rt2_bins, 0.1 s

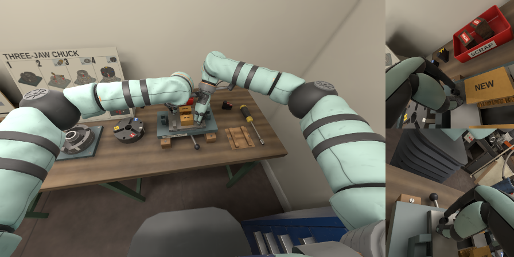R 489 -80 91, -1 1 -100, -83 56 1, 9, tips 13 25 104, 13 55 106, 6 37 62. L 553 38 91, 0 0 -100, -86 -51 0, 8, tips 13 -24 104, 13 -54 105, 5 -36 61. Base. Camera 157 -8 491, 59 -7 -80, -9 -100 1

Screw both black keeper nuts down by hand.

0 128 128 128 128 128 128 229 128 128 128 128 128 128 128 128 128 128 128 128 128 128 128 229 128 128 128 128 128 128 128 128 128 128 128 128
